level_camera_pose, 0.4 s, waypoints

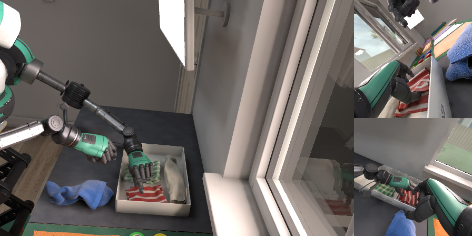R -158 641 946, 20 92 35, 97 -23 5, 32, tips 15 15 124, 15 79 126, 6 43 74, -9 41 66, -21 39 59. L -32 767 967, 27 81 -52, -24 58 78, 28, tips 15 -17 124, 15 -76 125, 6 -44 74, -10 -40 66, -21 -39 59. Base. Camera 808, 6 44 90, 99 -13 0
R461660486520592535597477505032t500500500i500500500m500500500r500500500l500500500 L492692492527581448476558578028t500500500i500500500m500500500r500500500l500500500 B500500500

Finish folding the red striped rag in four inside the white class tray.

L492691492526581448476558578017t500493500i500506499m500500499 B500499500
